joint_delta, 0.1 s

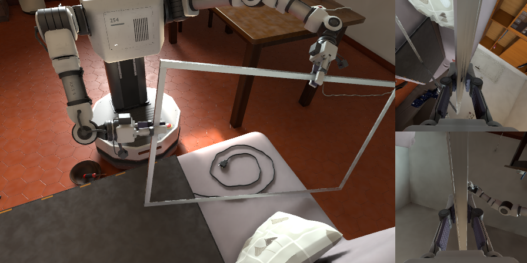R joints 119 4 75 -89 79 28, 698 -67 841, 19 98 -9, -95 16 -26, 14. L joints 124 33 41 49 -68 -156, 772 454 936, 64 -64 -43, 58 3 81, 12. Torso joints 405. Camera 1262 -254 1465, -59 33 -73, 43 90 7

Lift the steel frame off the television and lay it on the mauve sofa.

R499500496495503503493 L497500500504505499494
